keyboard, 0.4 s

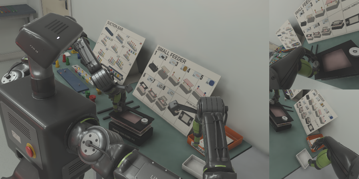R 243 597 715, 0 100 1, 29 -1 96, 40, tips 15 19 124, 24 74 125, 6 74 125, -10 40 66, -21 40 59. L -39 654 970, 3 100 5, -39 5 -92, 23, tips 15 -28 125, 24 -66 126, 7 -65 126, -10 -40 66, -21 -39 60. Base. Camera 1563, 2 50 87, 100 -5 0

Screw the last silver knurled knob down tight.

R> x1 L> e3 x19 thumb 3 -32 -16 index -3 20 -7 middle -1 17 -7 ring 0 0 -5 little 1 -1 -4
